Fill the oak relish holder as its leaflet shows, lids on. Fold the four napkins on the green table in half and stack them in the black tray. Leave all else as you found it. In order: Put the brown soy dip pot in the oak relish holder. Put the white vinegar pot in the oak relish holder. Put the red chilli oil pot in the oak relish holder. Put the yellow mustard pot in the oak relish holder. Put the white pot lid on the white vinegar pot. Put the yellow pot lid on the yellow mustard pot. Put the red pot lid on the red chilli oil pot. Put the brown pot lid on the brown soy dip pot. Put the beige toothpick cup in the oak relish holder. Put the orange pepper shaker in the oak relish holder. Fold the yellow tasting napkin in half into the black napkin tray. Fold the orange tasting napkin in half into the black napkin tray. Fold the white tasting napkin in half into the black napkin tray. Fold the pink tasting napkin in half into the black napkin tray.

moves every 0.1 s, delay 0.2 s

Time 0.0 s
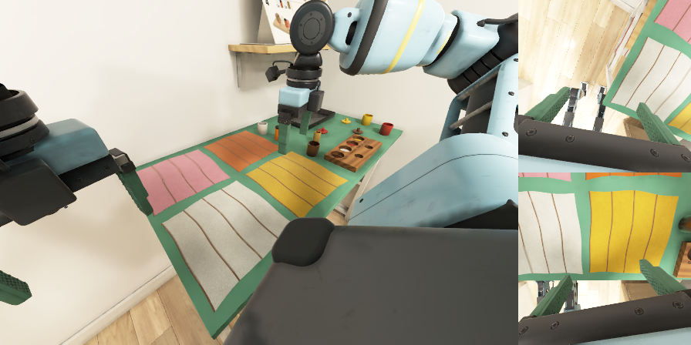C539 R523554344500600500556500583110e598509327 L453551274500600499556501583110e417529215 E444538

hold
R500498500 L500498500
R501492500e501496501 L500492500e501491499
R501484500e501490502 L501484500e503483498
R500478500e501484501 L501477499e504479498
R500477499e500482501 L500477499e504480499
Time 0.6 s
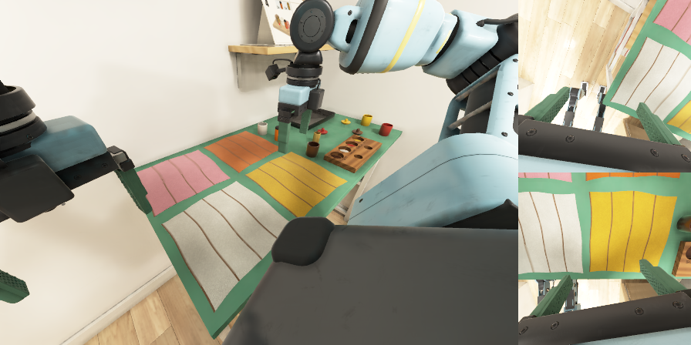C539 R523553345500600500556500583110e597511327 L452550275500600499556501583110e417529215 E444538

R500478500500500500500e501482500 L500478500e504479498
R500482500e501483500 L500481501e503481498
R500483500e501483500 L500483500500500501500e503482498
R499482500e500482500 L500482500e502482498
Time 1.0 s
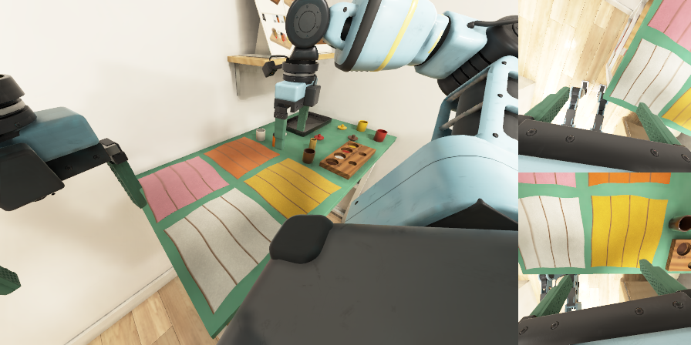C539 R521552346499600500556500583110e595511329 L451549276500600499556501583110e417527216 E444538

R499481500e500482500 L500481500e502482498
R500482500e501483500 L500482500e502482498
R500481500e501482500 L500482500e502482498
R500481500e501482500 L499482500e502482498
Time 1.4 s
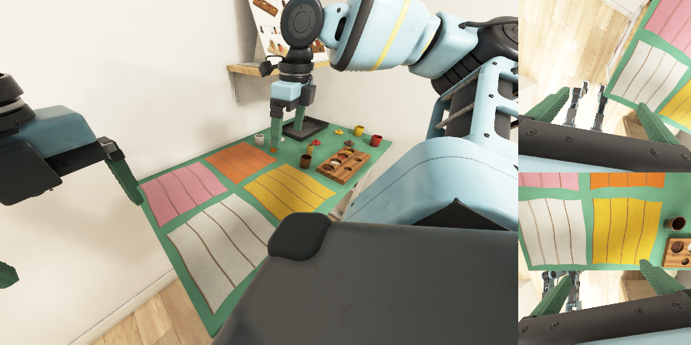C539 R519552347500600500556500583110e593512330 L449549277499600499556501583110e416528217 E444538

R500482501e500482500 L499482500e502482498
R499486501e500484501 L499486501500500499500e501484498
R499492500e500489502 L500492501e500489498
L500499500
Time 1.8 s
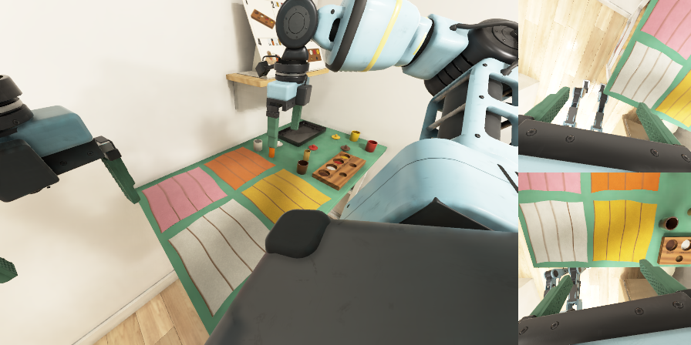C539 R517553349499600501556500583110e591513332 L446551279500600499556501583110e415529217 E444538

R500501500
hold
hold
hold
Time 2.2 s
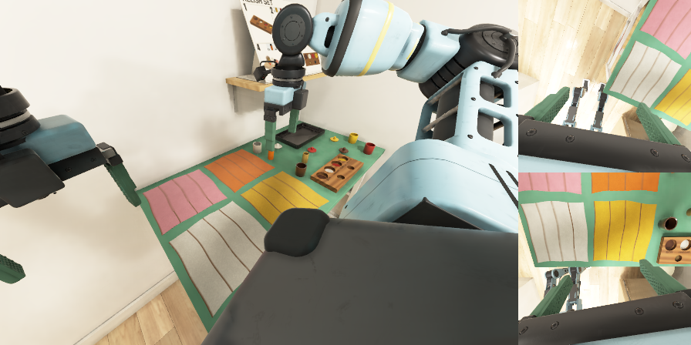C539 R517554349500600500556500583110e591513332 L446552279500600499556501583110e415529217 E444538

B500499500
B500496500
B500491500
B500485500
B500480500
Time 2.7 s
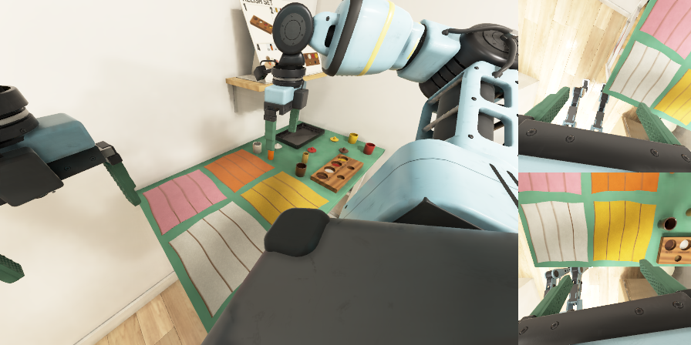C539 R517554349500600501556500583110e591512333 L446552279500600500556500583110e415529217 E444538

B500476500
B500473500
B500471500
B500468500
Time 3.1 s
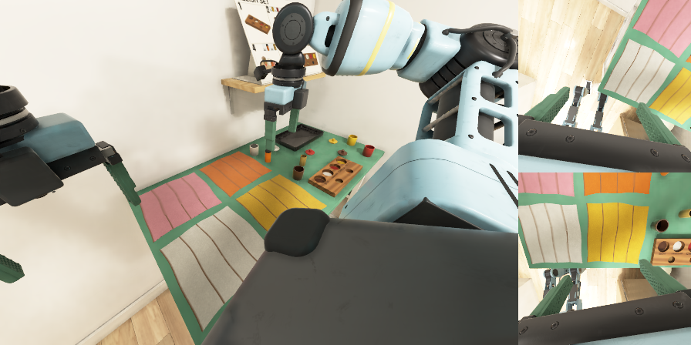C539 R517554349500600501556500583110e591512332 L446552279500600499556500583110e415529217 E444538

B500466500
B500465500
B500464500
B500463500
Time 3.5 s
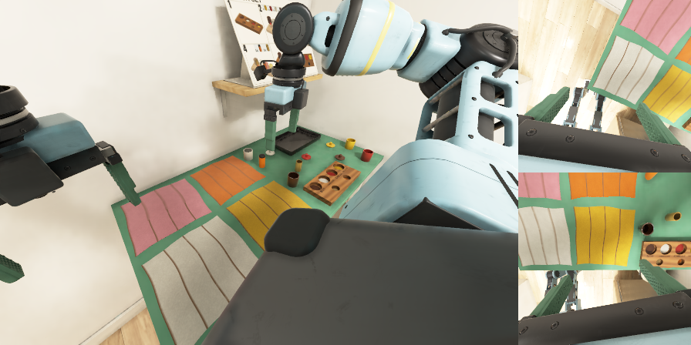C539 R517554349500600500556500583110e591512332 L446552279500600499556501583110e415529217 E444538

B500464500
B500466500
B500469500
B500472500
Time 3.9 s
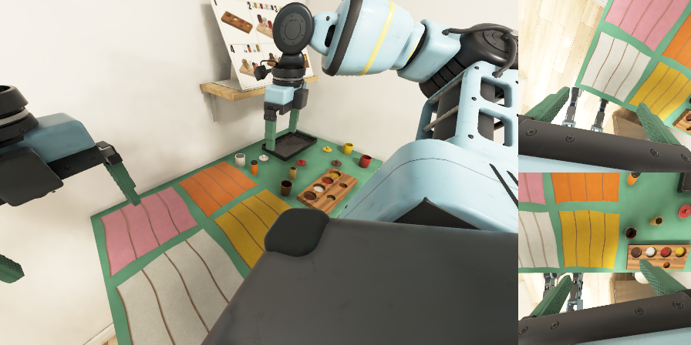C539 R517554349499600500556500583110e592512333 L446552279500600499556501583110e416529218 E444538

B500475500
B500479500
B500483500
B500488500
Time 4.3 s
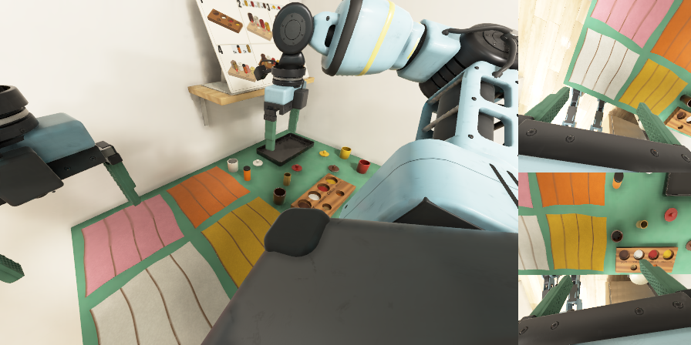C539 R517554349499600500556500583110e591512332 L446552279500600499556501583110e415529217 E444538

B500492500
B500496499
B501497494
B504493485
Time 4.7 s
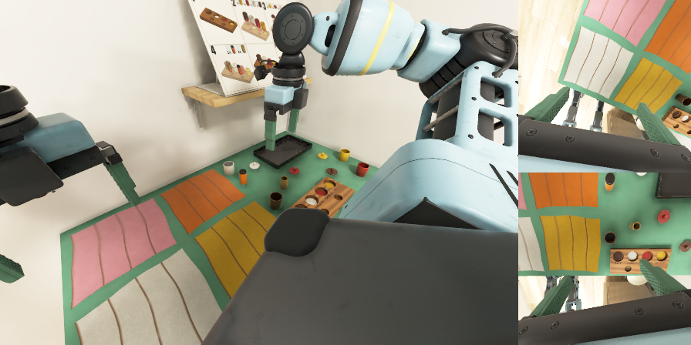C539 R517554349499600500556500583110e591512332 L446552279500600499556501583110e415529217 E444538

B506487474
B509481463
B511476454
B512472447
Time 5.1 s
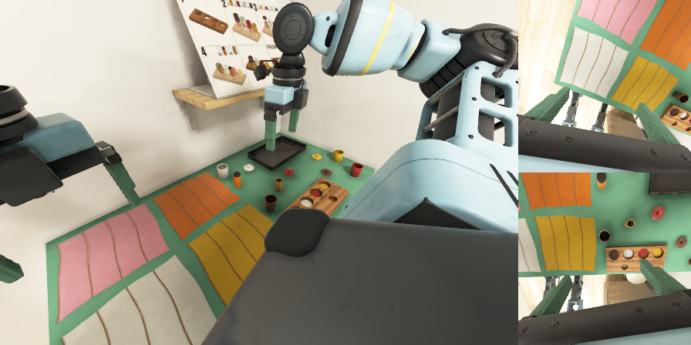C539 R517554349500600501556500583110e594512333 L446552279500600500556500583110e415529221 E444538

B513469441
B514466434
B515465431
B515464429
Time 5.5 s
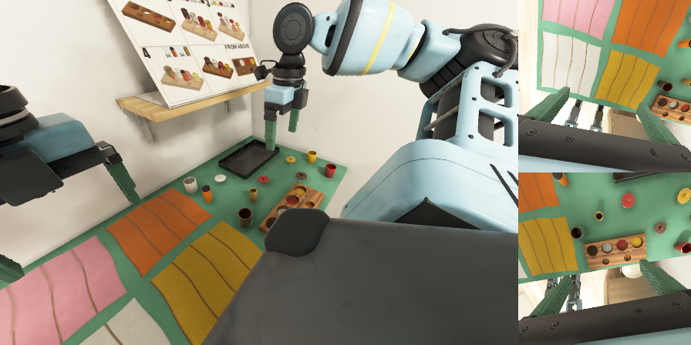C539 R517554349499600501556500583110e595513333 L446552279500600499556500583110e416529222 E444538

B515464429
B515464431
B514466434
B513469440
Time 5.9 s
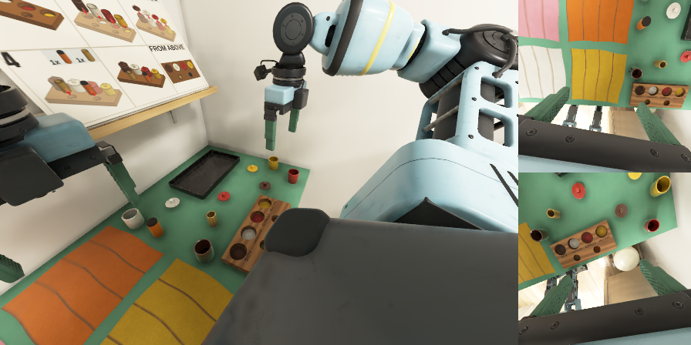C539 R517554349499600500556500583110e595513333 L446552279500600499556501583110e415529222 E444538

B512472445
B511476453
B509481462
B506486472
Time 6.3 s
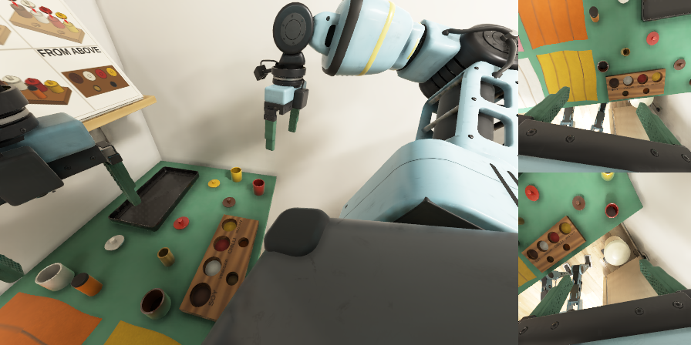C539 R517554349499600500556500583110e593513332 L446552279500600499556501583110e415529220 E444538

B504492483
B502497493
hold
hold
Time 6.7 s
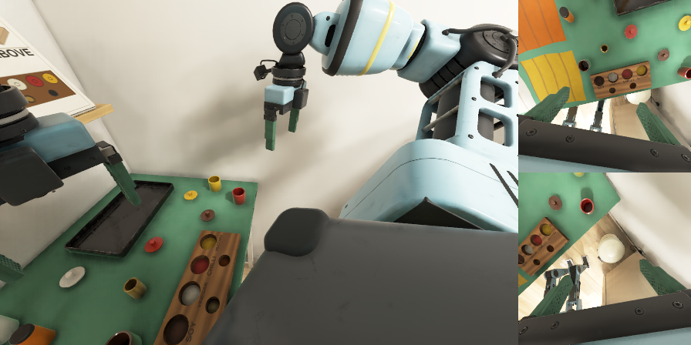C539 R517554349499600500556500583110e591513332 L446552279500600499556501583110e414529217 E444538

hold
hold
hold
hold
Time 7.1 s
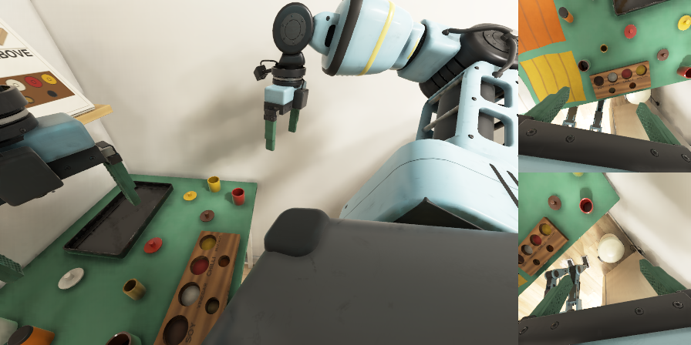C539 R517554349500600500556500583110e591512332 L446552279500600499556501583110e415529217 E444538

hold
E508497
E532489
E566479
E596469
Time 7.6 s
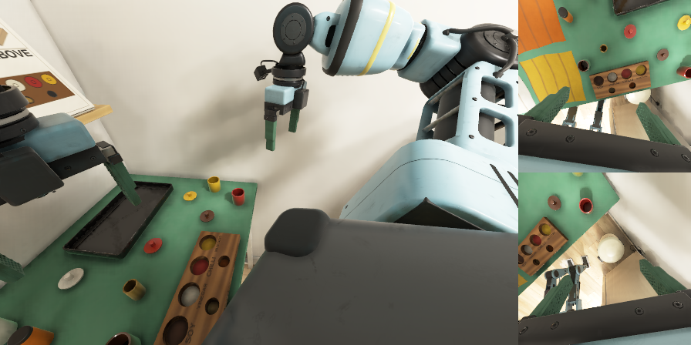C538 R519554349500600500558500582110e593513330 L447552280500600499558501582110e415529219 E445538

E611464
E606465
E583472
hold
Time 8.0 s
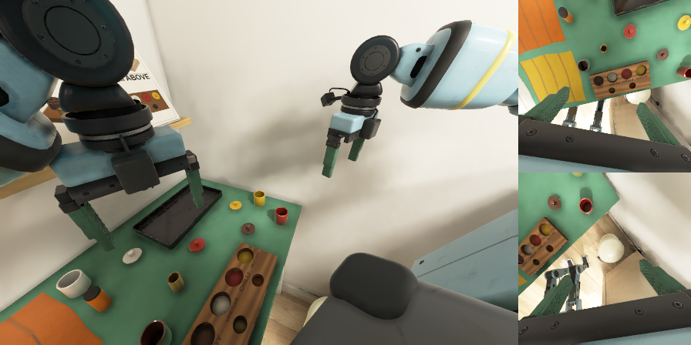C530 R572558327500600501588500547110e630516278 L477556297500600500588501548110e421533257 E471529

hold
hold
hold
hold
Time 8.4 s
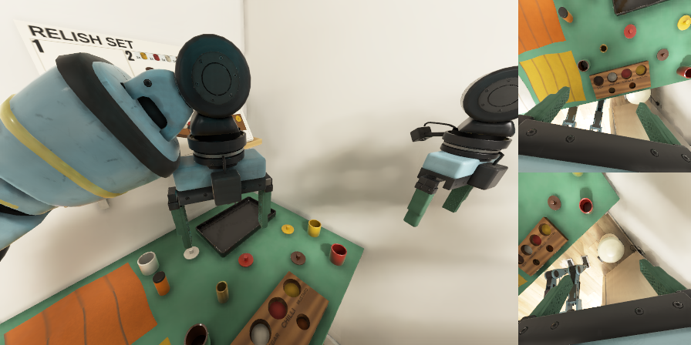C526 R588559314500600501595500532110e637518256 L489557300500600500595501532110e427534270 E481526

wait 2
E501504
E501524
E500555
E500583
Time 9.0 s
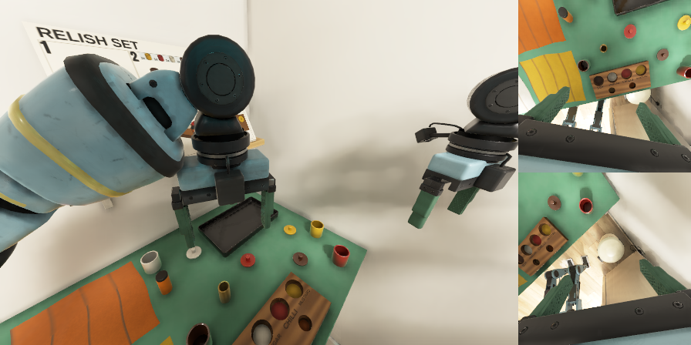C528 R588559313500600501595500532110e637517255 L490556300500600500595501532110e427534270 E481527

E500596
E500586
E500557
hold
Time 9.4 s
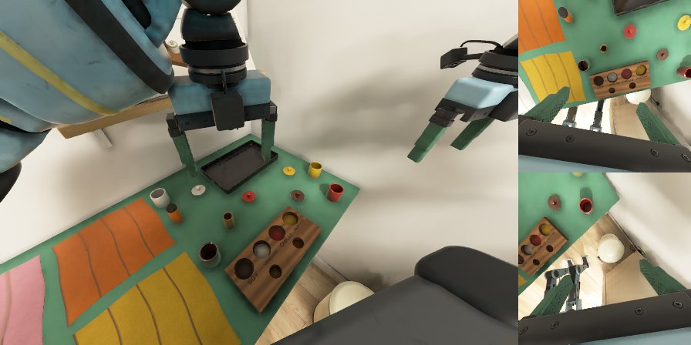C551 R588549316500600501595500532110e637507258 L490546303500600500595501532110e427524273 E481551

hold
hold
hold
hold
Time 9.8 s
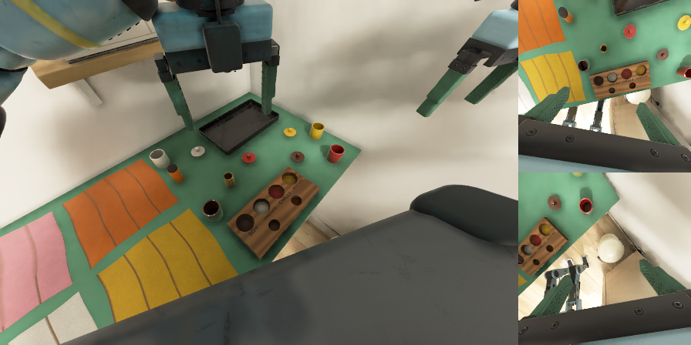C555 R588547317500600501595500532110e637506259 L490545304500600500595501532110e427522274 E481554

hold
R497504504500502500500 L498506499500501500500e494498498
R494509508500504500493 L495512498500501500493e488496496
R491514513500506500500 L491519497500502500500e483495494
R488519517500509500493 L489526496500503500485e479495492
R484524521500511500500 L487534495500504500500e474498490
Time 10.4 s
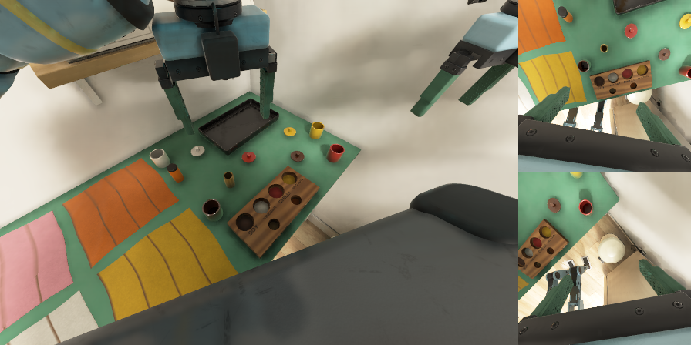C555 R586551321500600501597500526103e635504262 L488550303499600500595501530103e423521272 E481554

R482527525500513500493 L484539494500504500493e475506492
R481529526500514500500 L483541493500504499500
R481530526500513500494 L483542493500505499492
R481530526501513501500 L483541494500505500500
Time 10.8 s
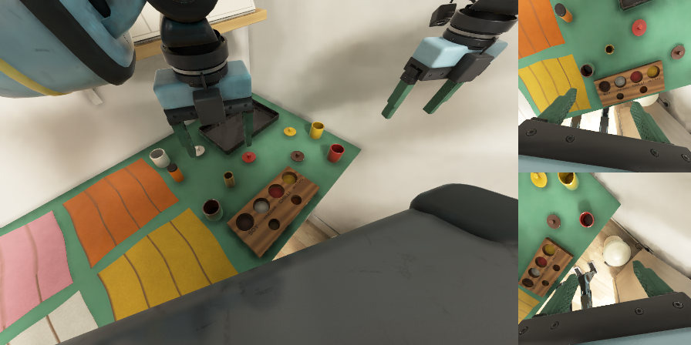C555 R579561330500600500600500510089e627498272 L482565301499600500597501525088e412525269 E481554

R482530526501513501494 L483541494500505500493
R486533523500512500500 L484540493500504500500
R489536519500509500495 L485537494500504500496e484518492
R493537515501507501500 L487531495500504500500
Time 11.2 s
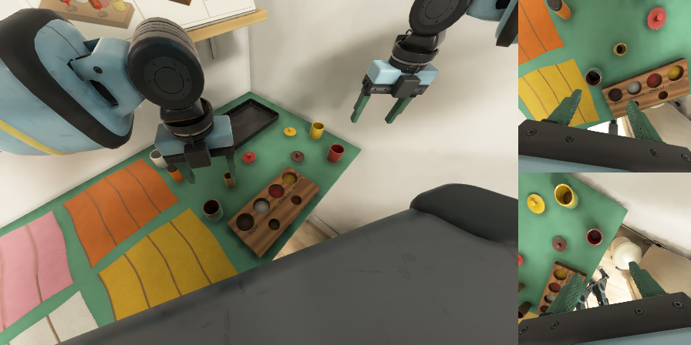C555 R571577342501600499599499488077e616497285 L474585297500600500599500517073e403536266 E481554

R496536512501505501497 L491523496
R498531509501504500500 L494515497500501500500
R498524507501503500500 L496510498
R499516505 L498504499500501500500
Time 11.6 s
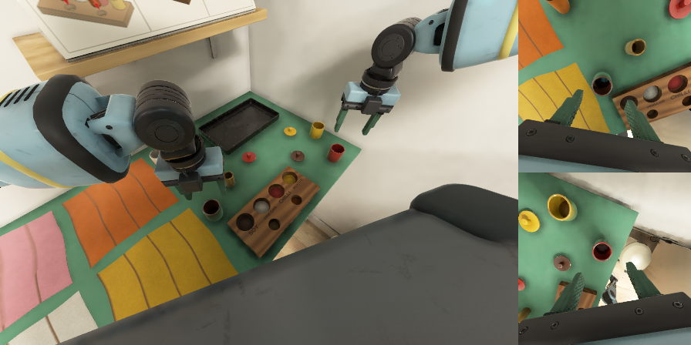C555 R569592348500600500598500480069e610502294 L469596295500600500599500513069e399541264 E481554

R500510503500501500500 L500501500
R500505501
hold
hold
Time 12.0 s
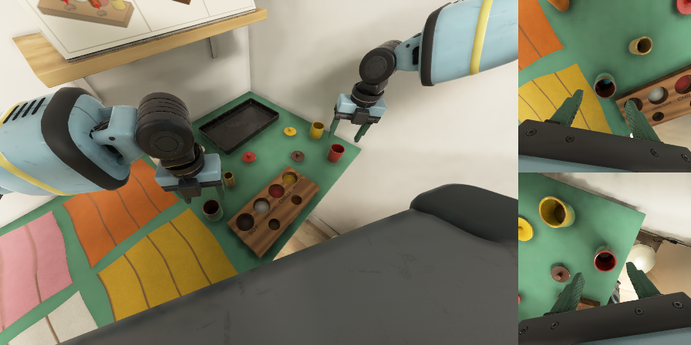C555 R568597349500600500597500478069e609504296 L469597295500600500599500512069e398542263 E481554

L500506500
L500514500
L500522500
L500527500
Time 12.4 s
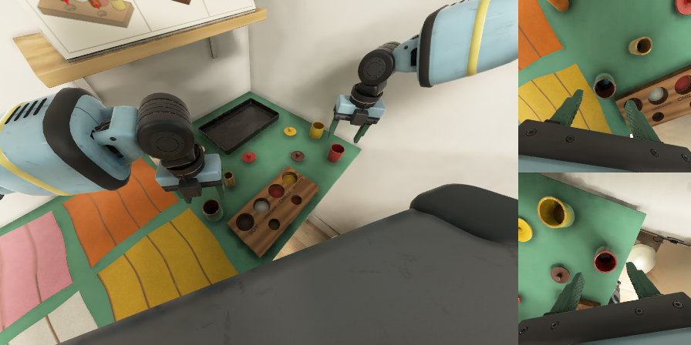C555 R568597349500600500597500478069e609504296 L469600295500600500599500512069e399544264 E481554

L500528500
L500525500e502510500
L500518500
L500511500
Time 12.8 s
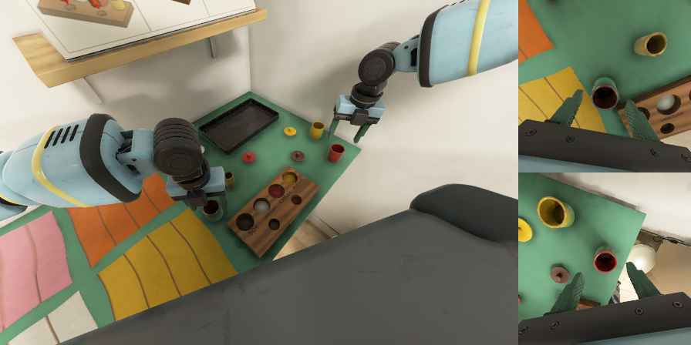C555 R568597349500600500597500478069e609504296 L469611295500600499599500512069e399550263 E481554

L500505500
hold
hold
L500500500500500500493
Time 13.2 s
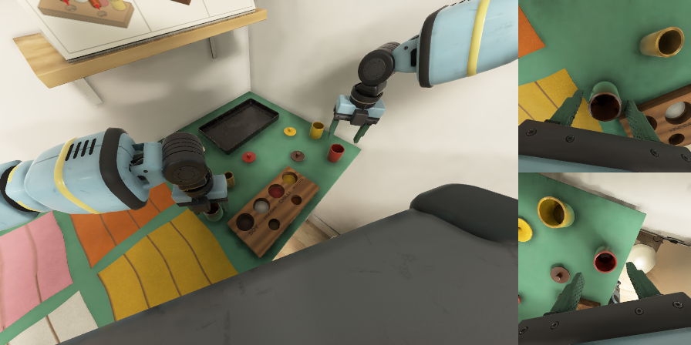C555 R568597349500600500597500478069e609504296 L469615295500600500599500512069e399551263 E481554

hold
L500500500500500500493
hold
L500500500500500500493
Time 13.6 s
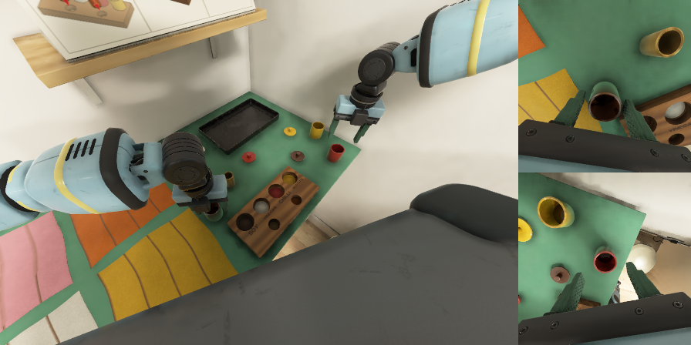C555 R568597349500600500597500478069e609504296 L469615295500600500599500512056e399551263 E481554

hold
L500500500500500500493
hold
hold
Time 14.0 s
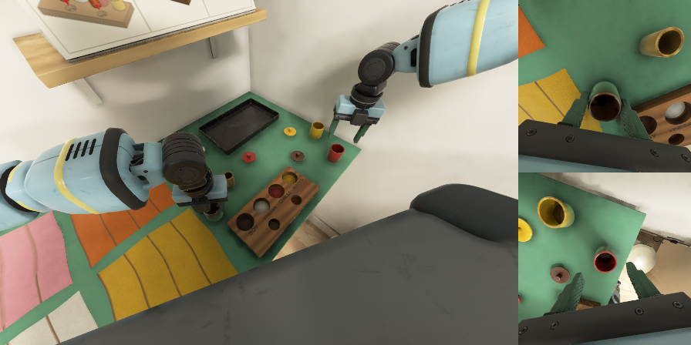C555 R568597349500600500597500478069e609504296 L469615295500600500599500512047e399551263 E481554

hold
L500500500500500500493
L500500500500500500504
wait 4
L500495500
L500489500
L500481500
L501476499
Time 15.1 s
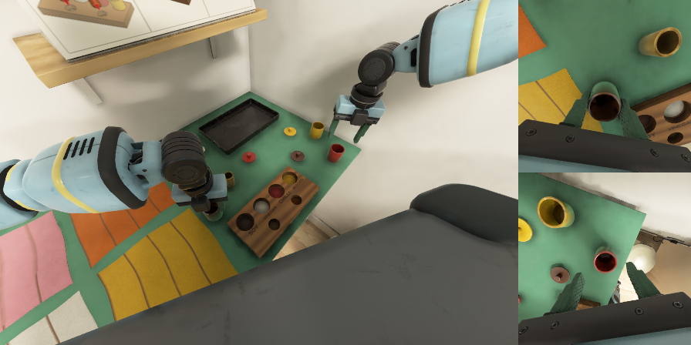C555 R568597349500600500597500478069e609504296 L469612295500600500599500512047e399550263 E481554

L506477498
L513482496
L521491493
L528497490
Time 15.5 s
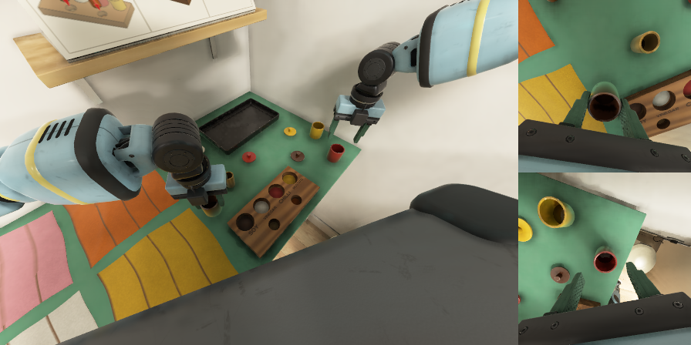C555 R568597349500600500597500478069e609504296 L473603294500600500599500512047e401546265 E481554

L531501489e523498513
L530501490
L527501491
L523503491
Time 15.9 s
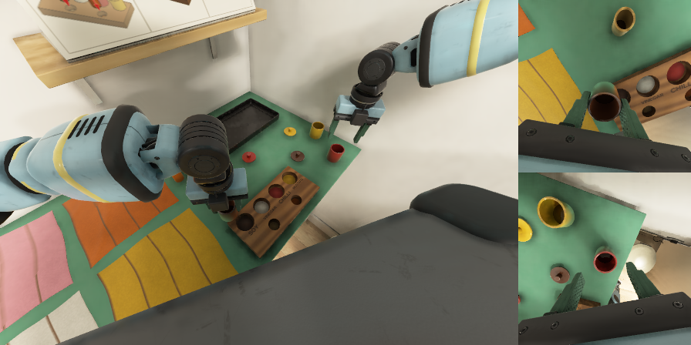C555 R568597349500600500597500478069e609504296 L486603289500600500599500512047e410545270 E481554

L515504494
L507504498
L502503500
hold
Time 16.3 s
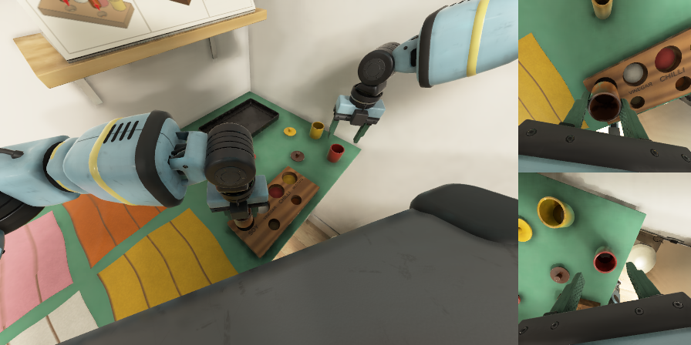C555 R568597349500600500597500478069e609504296 L492604287500600500599500512047e416546273 E481554

hold
hold
L500502500
L500505501
L500507501
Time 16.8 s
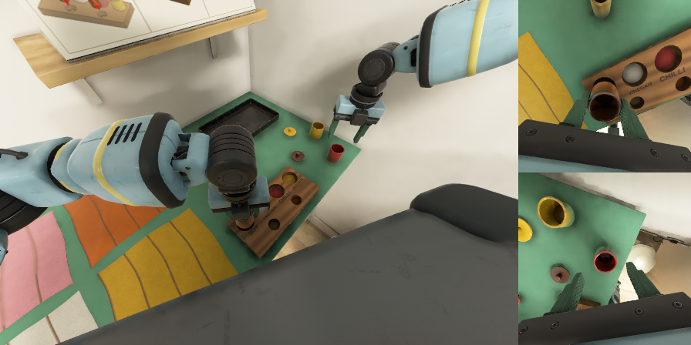C555 R568597349500600500597500478069e609504296 L492605287500600500599500512047e416547273 E481554

L500507500
L500506500
L500505500
L500505500
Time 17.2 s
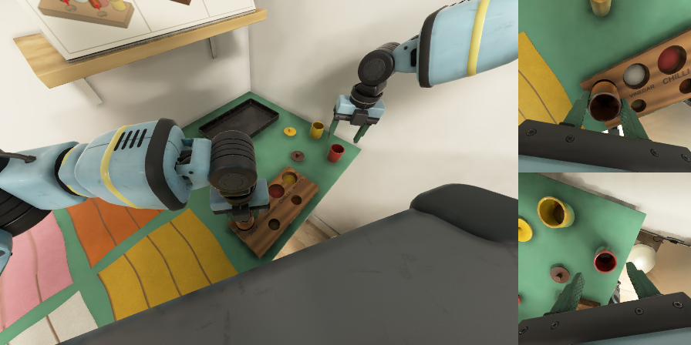C555 R568597349500600500597500478069e609504296 L492608287500600500599500512047e416549272 E481554

L500505500
L500505500
L500506500
L500506500
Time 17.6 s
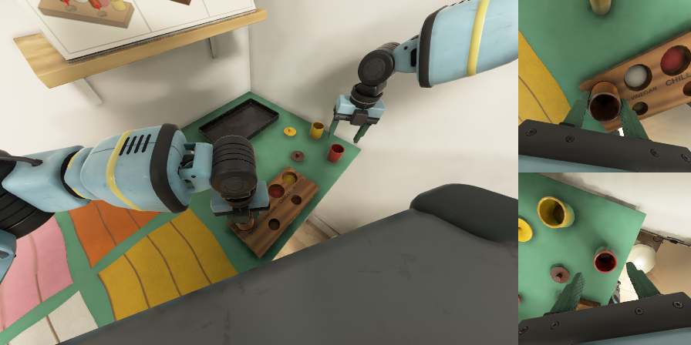C555 R568597349500600500597500478069e609504296 L492610287500600500599500512047e416550272 E481554

L500505500
hold
hold
hold
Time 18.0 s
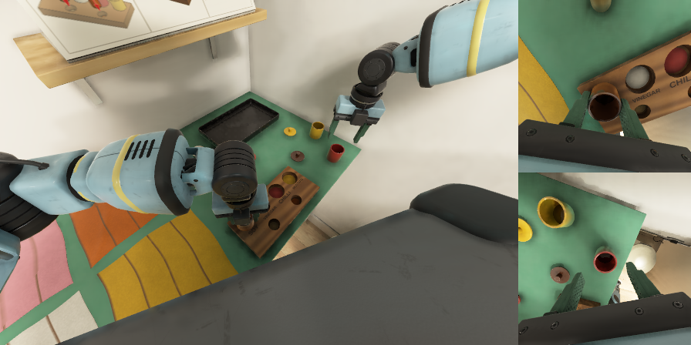C555 R568597349500600500597500478069e609504296 L492613287500600500599500512047e416551272 E481554

L500501500
L500503500
hold
hold
L500504500
L500506500
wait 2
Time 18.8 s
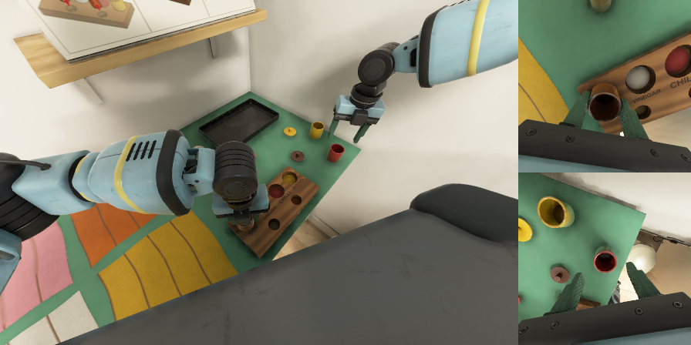C555 R568597349500600500597500478069e609504296 L492613287500600500599500512047e416552272 E481554

L500504500
L500502500
L500499500
L500498500
L500498500
hold
L500499500
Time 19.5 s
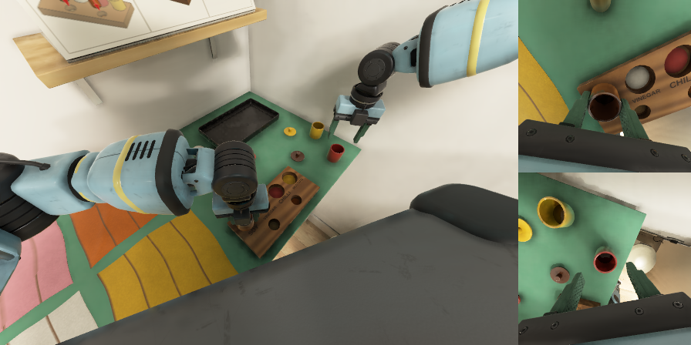C555 R568597349500600500597500478069e609504296 L492612287500600500599500512047e416551272 E481554

hold
hold
L500501500
L500503500500500500519
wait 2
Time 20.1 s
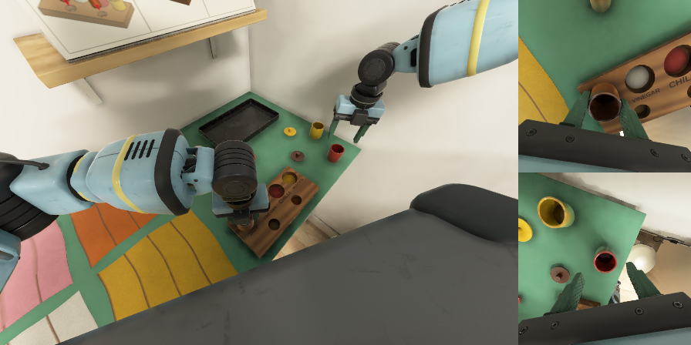C555 R568597349500600500597500478069e609504296 L492613287500600500599500512054e416552272 E481554

hold
hold
hold
L500493500
L500486500
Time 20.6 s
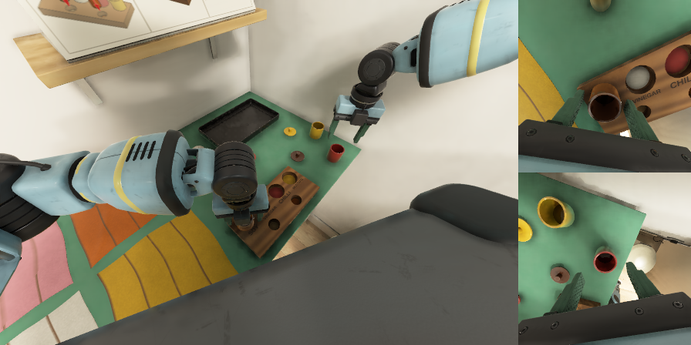C555 R568597349500600500597500478069e609504296 L492613287500600500599500512066e416552272 E481554

L499478500e499485501
L495475500501500501500e496482500
L484478502503502501500e485485495
L470486504505503500500e473489488
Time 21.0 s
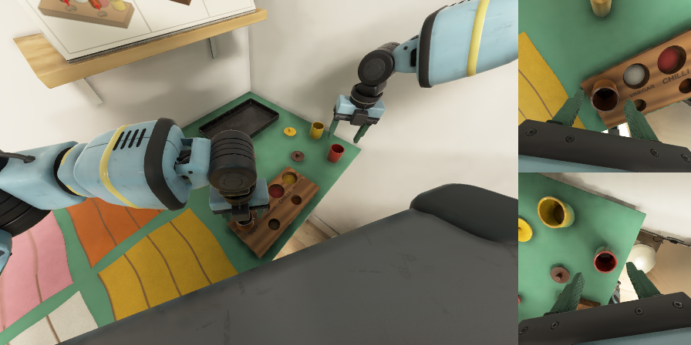C555 R568598349500600500597500478069e609504296 L490603287500600501599500511066e415546272 E481554

L460494505507504500500
L455499506509505500500
L453501507509505501500
L452501507509505501500
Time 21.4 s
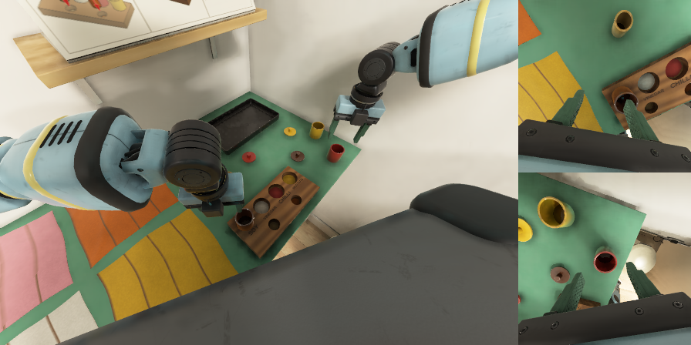C555 R568597349500600500597500478069e609504296 L475600290500599511600499506066e400543264 E481554

L454501508508505501500e463497467
L455502510507504501500e466497466
L457503516507504500500
L459504521506504500500
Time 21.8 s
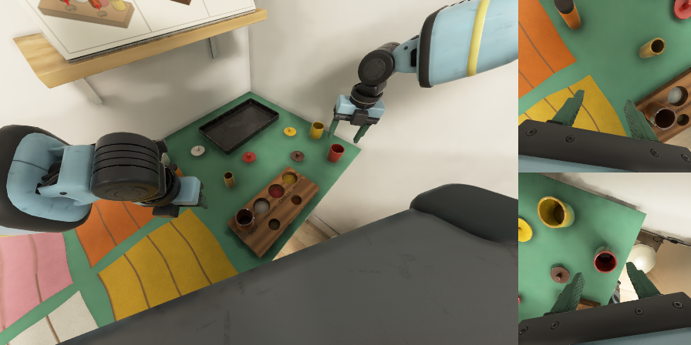C555 R568597349500600500597500478069e609504296 L454601294501597524600500498066e383542250 E481554

L459505524506504500500
L460505525506503500500
L460505525505503500500
L460505524505504500500e490500482
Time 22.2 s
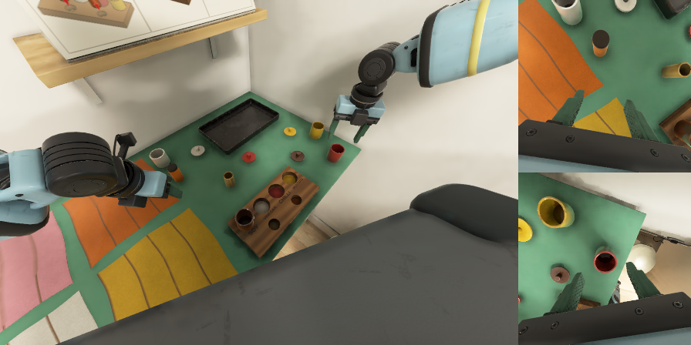C555 R568597349500600500597500478069e609504296 L436603304503595532600500492066e374544238 E481554

L461505525506503500500
L465504528505503499500
L477504533503502499500
L487503537
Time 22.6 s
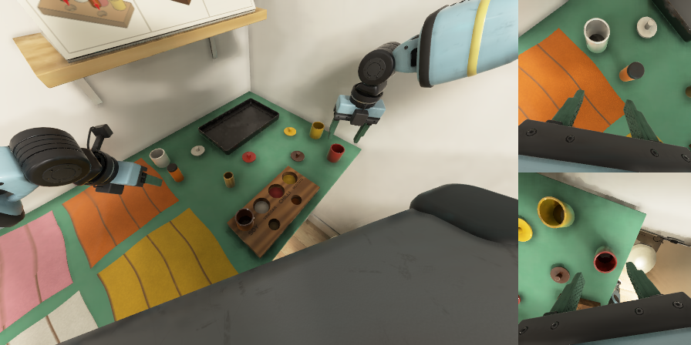C555 R568597349500600500597500478069e609504296 L418606317506592539599500486066e371546232 E481554

L495504533501500501500
L498502527e512499520
L499501518
L500500511
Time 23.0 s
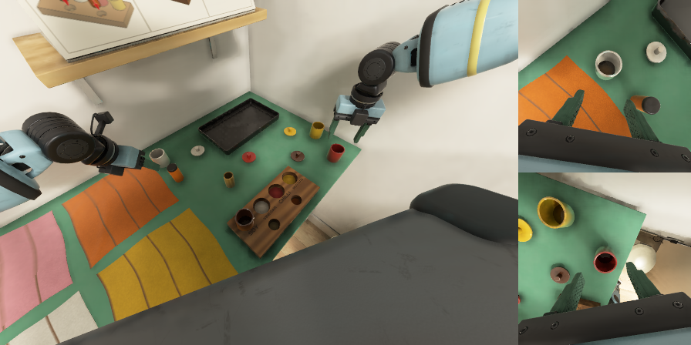C555 R568597349500600500597500478069e609504296 L416607329506592540599500486066e376547240 E481554

L500501505
hold
hold
hold
